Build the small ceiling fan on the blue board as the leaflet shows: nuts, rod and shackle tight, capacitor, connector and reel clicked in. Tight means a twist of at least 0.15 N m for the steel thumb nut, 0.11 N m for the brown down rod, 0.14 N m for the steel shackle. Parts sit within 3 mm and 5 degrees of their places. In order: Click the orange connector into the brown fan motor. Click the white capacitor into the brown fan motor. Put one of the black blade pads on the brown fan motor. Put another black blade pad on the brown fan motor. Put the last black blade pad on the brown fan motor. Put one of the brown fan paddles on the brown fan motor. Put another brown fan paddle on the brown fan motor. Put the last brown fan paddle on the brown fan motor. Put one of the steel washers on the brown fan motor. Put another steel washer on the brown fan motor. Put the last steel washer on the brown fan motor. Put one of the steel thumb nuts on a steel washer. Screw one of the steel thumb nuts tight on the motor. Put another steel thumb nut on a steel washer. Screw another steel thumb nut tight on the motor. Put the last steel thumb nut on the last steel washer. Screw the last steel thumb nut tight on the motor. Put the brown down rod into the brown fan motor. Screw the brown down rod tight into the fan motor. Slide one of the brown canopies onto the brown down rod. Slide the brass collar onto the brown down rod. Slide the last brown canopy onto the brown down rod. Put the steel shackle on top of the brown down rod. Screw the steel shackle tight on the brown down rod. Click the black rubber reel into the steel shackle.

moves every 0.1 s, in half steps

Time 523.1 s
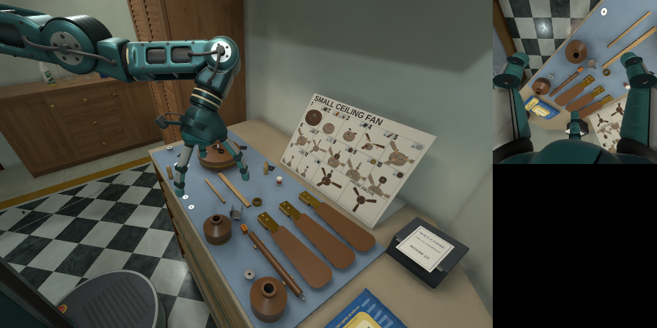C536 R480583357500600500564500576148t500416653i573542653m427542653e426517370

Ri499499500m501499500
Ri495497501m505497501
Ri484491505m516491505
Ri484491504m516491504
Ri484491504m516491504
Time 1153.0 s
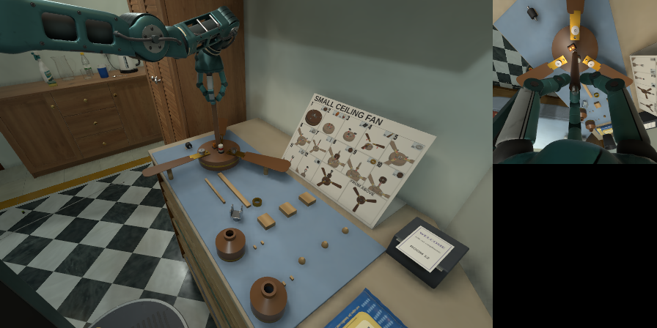C536 R471573452500600500590500456019t500483652i516509653m484509653e446518393

R500500498500510500500t500501500i499499500m501499500
R500502500500518500500t500507497i491495495m510494495
R502502500500546500500t500513493i483490490m517490490
R502502500500576500500t500513493i483490489m518490489
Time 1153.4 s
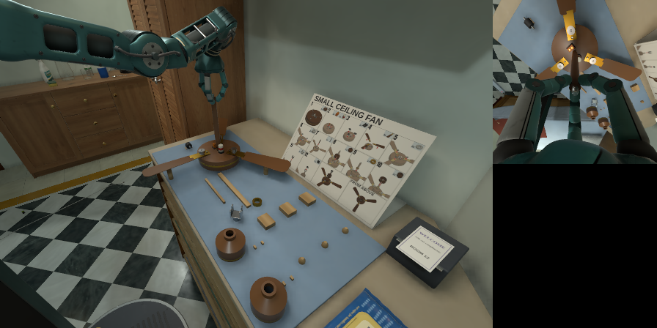C536 R471574452500600500576500435013t500485652i513507651m486508652e444525391

R500502500500592500500i485491491m516490490
R500502500500594500500t500514492i483490489m519489488
R500500500500594500500t500516491i480488487m521487486
R498500500500594500500t500519489i477487484m524486483
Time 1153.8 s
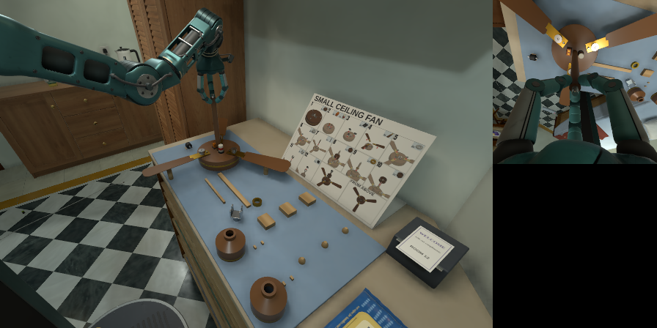C536 R472574452500600500516500401013t500486651i513507651m487508652e439540386

R498500500500596498500i477486483m525485482
R498500500500588498500
R498500500502556500500
hold
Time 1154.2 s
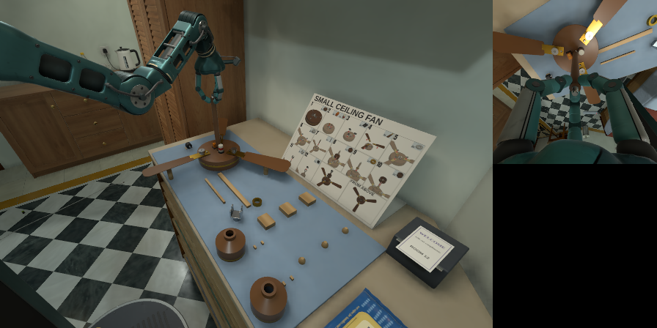C536 R472574452500600501466501406012t500486651i512507651m487508651e433546386

Rt500520488i476486482m525485481
Rt500514492i482489488m519488487
Rt500510495i487492493m514492492
Rt500503499i495497498m505497498
R498498500498496500500t500499500i501500500m499500500
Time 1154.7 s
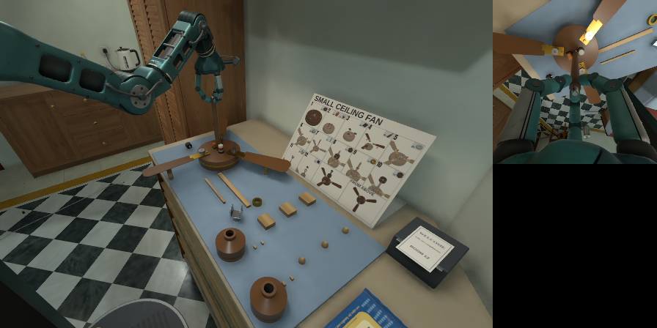C536 R472574452500600500466500406014t500485652i513508652m486508652e432546386

R500498500498490500500
R500500500500482500500t500499499i501501499m499501499
R500500500500454500500t500498499i501501499m498501499
R500500498500426500500t500497500i502501500m497502500
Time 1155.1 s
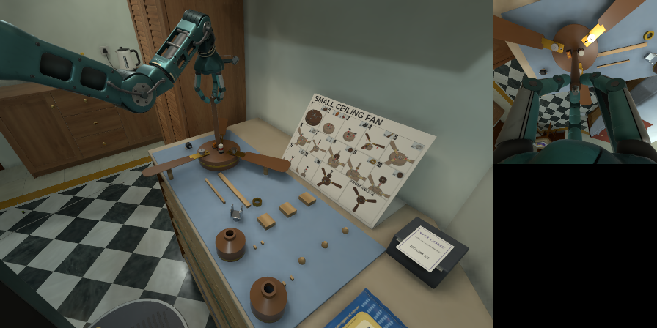C536 R471574452500600500491500400019t500483651i516509651m484509651e434545386

R502498500500412500500m498501500
R502498500500408500500i501501500
R502498500500406502500t500498500i501501500m499500500
R500500500500408502500t500498501i502501501m499501501
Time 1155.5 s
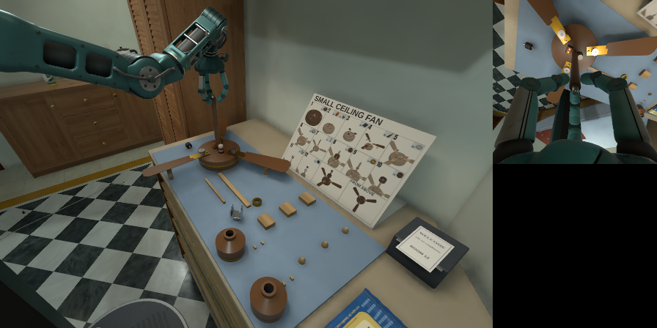C536 R471574451500600499556499417023t500480651i517510652m482510651e441536387

R500500500502414500500t500498501
R500500502502420500500t500498501i502501501m499501501
R500498500500444500500
R500498500500474500500
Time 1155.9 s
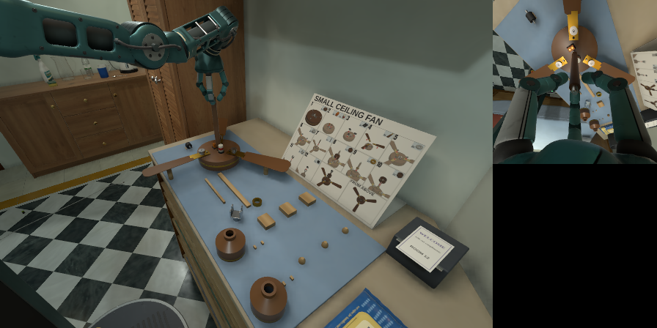C536 R471573452500600500588500453027t500478652i519511653m481511652e445522392

hold
hold
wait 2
R500500500500502500500t500504500i496498500m503498500
R500500500500504500500t500505500m504498500
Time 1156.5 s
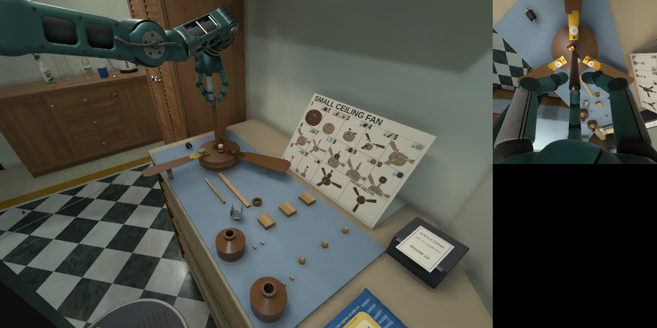C536 R471574452501600500588500453026t500479653i519511653m482511653e445521392

R500500500500506500500t500505500i495497500m504497500
R500500500500506500500t500505500i495497500m505497500
R500500500500508502500t500503499i496498498m504498498
R500502500500518502500t500509495i488493493m513493493
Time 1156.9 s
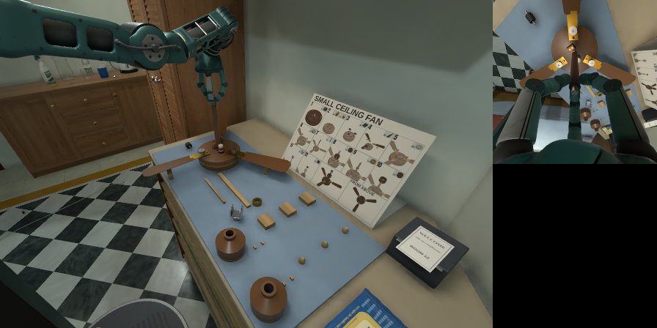C536 R471573452500600500586500450016t500484653i514508653m485509653e445522391

R500502500500546500500t500514492i483490488m518489488
R500502500500574498500t500512494i485491491m516491491
R500500500500588500500t500513493i484491490m518490489
R500500500500592500500t500517491i480488486m522487485
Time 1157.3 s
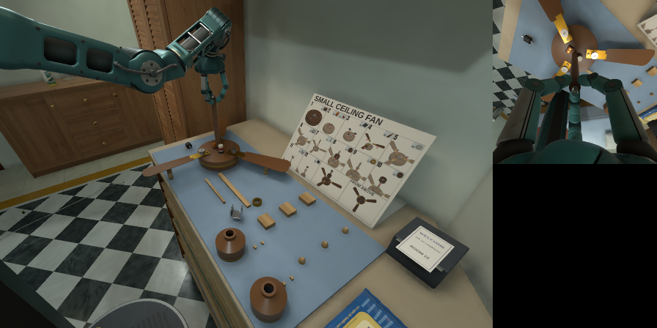C536 R472574452500600500553500415013t500485651i512507651m486508652e441535387

R498500500500590500500t500519489i477487483m525486482
R498500500500590500500t500520488i475486482m526485481
R498500500500592500500
R498500500500584500500t500520488i475485481m527484480
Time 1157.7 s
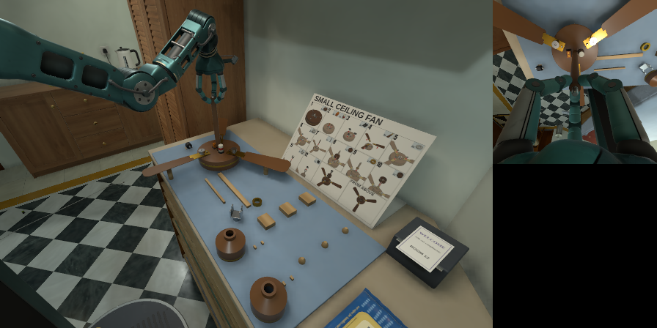C536 R472574452500600500489500401012t500486651i512507651m487508651e435544386

R498500500500552498500t500521488i474485481
R498498500500520498500
hold
Rt500518490i477487484m525486483
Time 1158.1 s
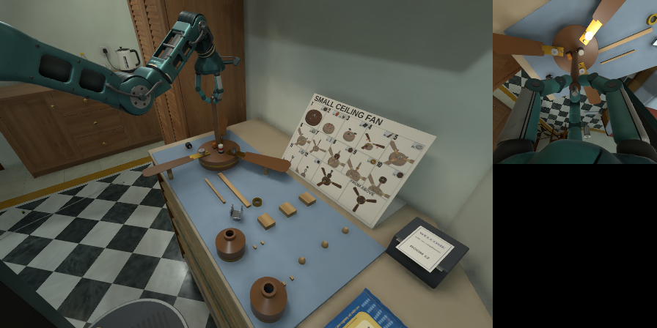C536 R472574451500600500465500406012t500486651i512507651m487508651e432546386

Rt500512494i485491491m516490490
R498498500500498500500t500504498i495497497m506497497
R498498500500496500500t500499500i501500500m499500500
R500498500500492500500
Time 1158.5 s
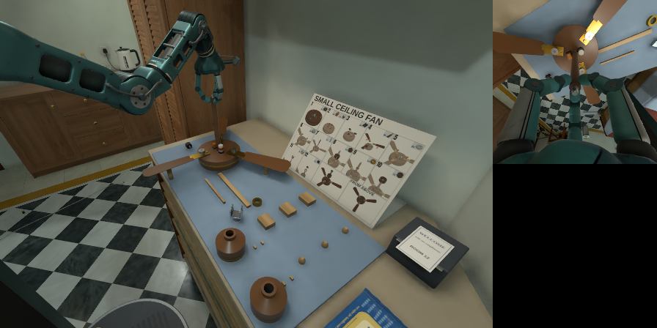C536 R471574452500600500468500405016t500484652i514508652m485508652e432546386

R500498500500482500500t500499500i501500500m499501500
R500500500500454500500t500498499i501501499m498501499
R500500500498426500500t500497499i502501499m498501499
R502500500500410500500m498501500
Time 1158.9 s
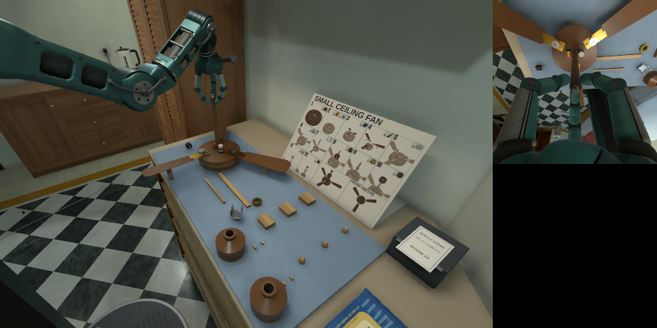C536 R471574452501600500499500400020t500482651i516509651m484509651e435544386

R502498500500408502500
R502500500500408502500t500499501
R500500500500408500500t500498501i502501501m499501501
R500500500500412500500t500498501m498501501
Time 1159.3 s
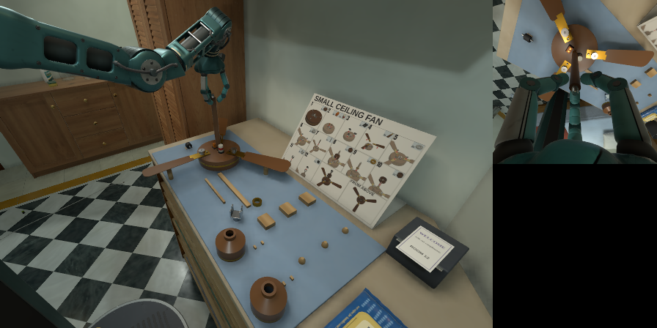C536 R471574452501600500568499427024t500480652i517510651m482510652e442533388

R500498500500418500500t500498501i502501501
R500498500500444500500
R500498500500476502500
hold
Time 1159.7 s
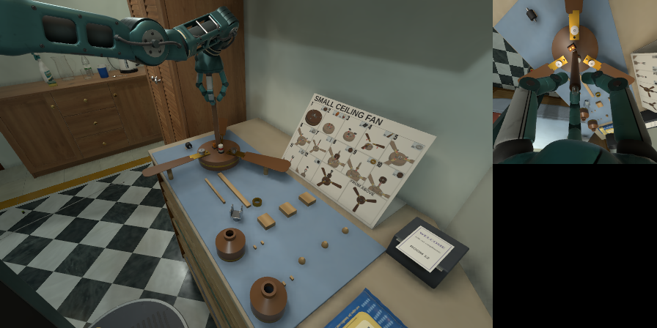C536 R471573452500600500588500453027t500478652i519511652m481511652e445520392

hold
hold
hold
R500502500500502500500t500504500i498499500m503498500
R500502500500504500500t500505500i497498500m504498500
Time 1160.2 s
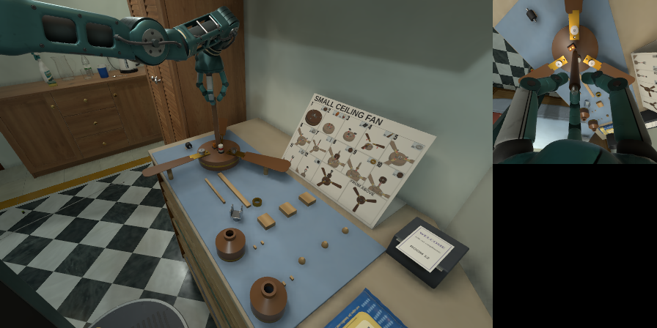C536 R471574452500600500588500452024t500480652i518510652m482510652e446519392

R500500500500504500500t500505500m504498500
R500498500500506500500t500505500i496498500m504498500
R500500500500508500500i497498500m504498500
R500502500500518500500t500500499i496498501m501500500
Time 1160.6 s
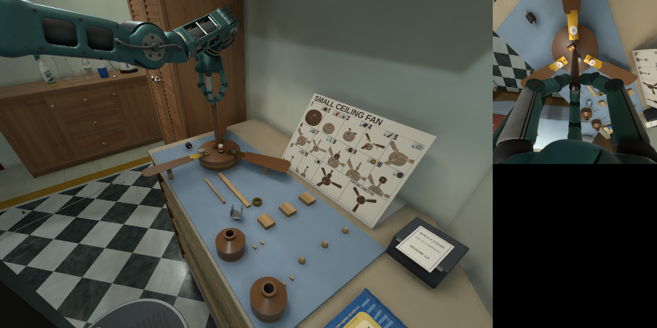C536 R471574452500600500586500449017t500484653i515508652m485509653e445521392

R500502500500546498500t500507497i492496496m510494495
R500502500500574498500t500514493i484491490m518490489
R500502500500588500500t500516492i484491489m519489488
R500502500502590500500i484490489m519489488
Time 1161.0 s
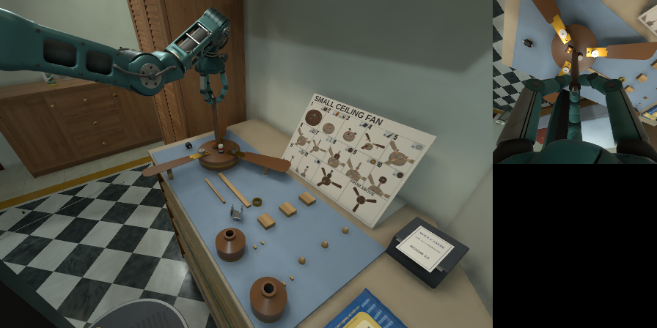C536 R472574452500600500546500411013t500485652i513507652m486508652e441535388

R498500500502592500500t500516492i483490488m520488487
R500500500500592500500
R500500500500590500500i482489488
R498500500500584500500t500516491m521488486
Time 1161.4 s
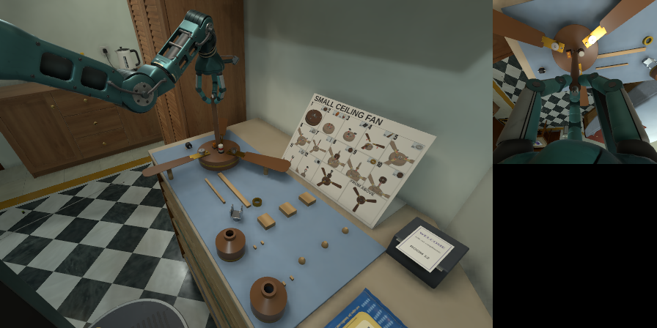C536 R472574451500600500481500402013t500486652i513507651m487508652e435544385

R498500500500554500500
hold
R500500500500502498500t500517491i481489487m522487486
Rt500512494i486492491m516490490
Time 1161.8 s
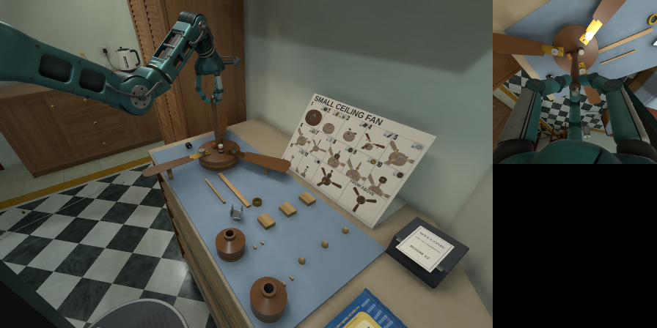C536 R472574452500600501466501406013t500486652i513507651m487508652e432546386

Ri487492492m516490491
Rt500509496i490494494m512493493
R500498500500498500500t500503499i496498498m504497498
R500498500500496500500t500499500i500500499m499500500
R500498500500492500500i501500500
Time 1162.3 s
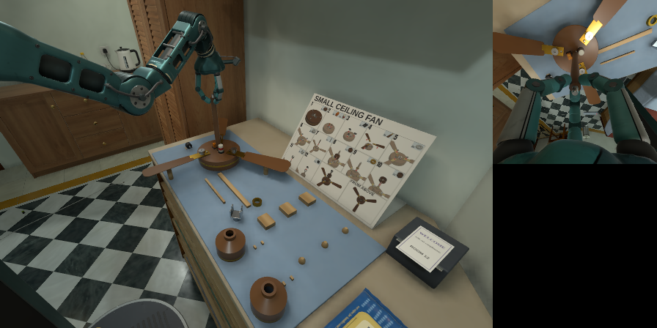C536 R471574452500600501467501406015t500485652i514508652m486508652e432546386

R500498500498482500500t500499500i501501500m499501500
R500500500498454500500t500498500i501501500m498501500
R500500500500426500500t500496499i503502499m497502499
R500500500500410502500
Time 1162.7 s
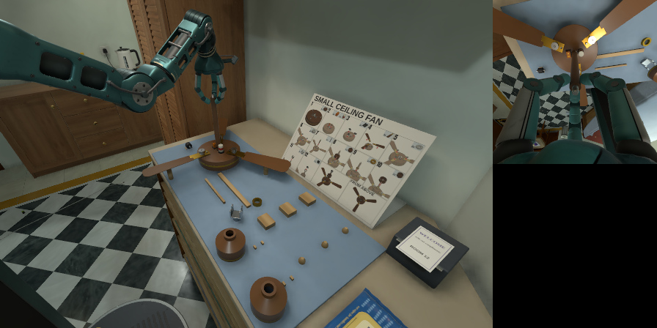C536 R471574452501600500499500400020t500482652i516509652m484509652e435544386

R502498500500408502500t500497500i502501500m498501500
R502498500500408500500i502501501m498501501
R500500500500408500500t500498501
R500500500500414502500
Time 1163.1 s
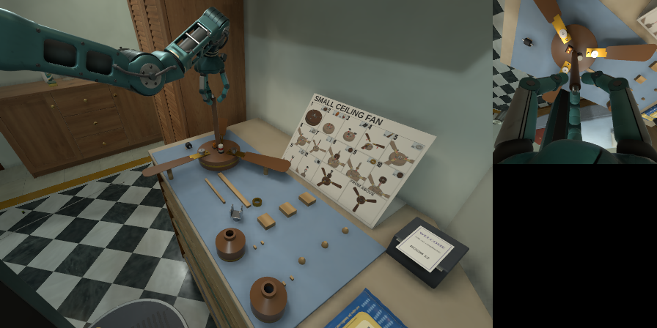C536 R471574452501600499562499422026t500479652i518511652m481511652e442533388

R502498500500420502500
R500498500502444500500
R498500500502474500500
hold
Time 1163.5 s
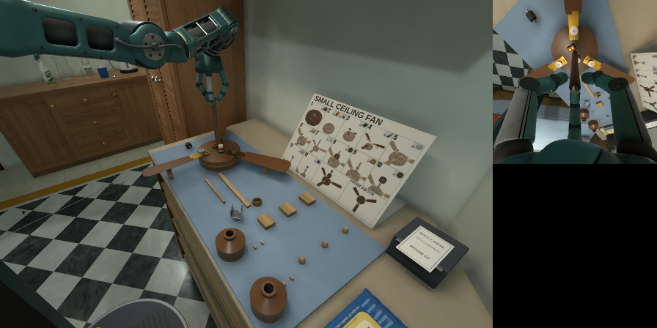C536 R471574452500600501588500453027t500478652i519511652m481511653e445521392

hold
R500498500500502500500t500501500m501499500
R502498500500504500500t500505500i497498501m505497500
R502500500498506500500
